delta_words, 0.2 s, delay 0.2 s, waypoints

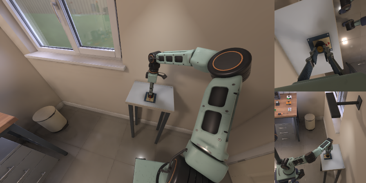R 114 510 551, 1 100 0, -26 0 -96, 24. Base. Camera 585, 0 68 73, 100 0 0

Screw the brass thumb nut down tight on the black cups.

R near 1 tipaway 1 cw 27 close 24 B500500500
